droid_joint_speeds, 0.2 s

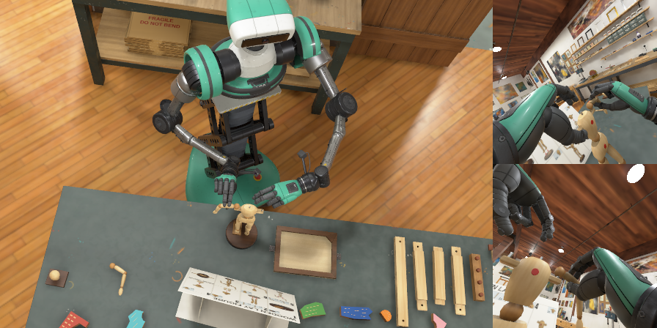R joints -8 26 -21 116 -103 -66 107, 464 -290 1175, 86 -52 -5, -3 -14 99, 10, tips 15 32 125, 23 58 125, 6 57 125, -10 43 56, -22 41 51. L joints 73 12 -68 65 -48 49 122, 504 -174 1212, -13 -65 -75, -9 76 -64, 62, tips 15 -8 124, 24 -85 125, 6 -85 126, -10 -41 66, -22 -39 60. Torso joints 407. Base. Camera 1040 -686 2926, -36 27 -90, 42 90 11

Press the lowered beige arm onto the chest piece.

[0.03, -0.06, -0.02, -0.06, -0.04, -0.08, 0.06, 1.00, 0.000, 0.000, 0.000, 0.000, 0.000, 0.000, 0.000, 0.000, 0.000, 0.000, 0.000, 0.000, 0.000, 0.000, 0.000, 0.22, 0.08, -0.48, 0.57, -0.51, -0.91, 0.65, 0.36, 0.000, 0.000, 0.000, 0.000, 0.000, 0.000, 0.000, 0.000, 0.000, 0.000, 0.000, 0.000, 0.000, 0.000, 0.000, 0.000, 0.000, 0.000, 0.00]
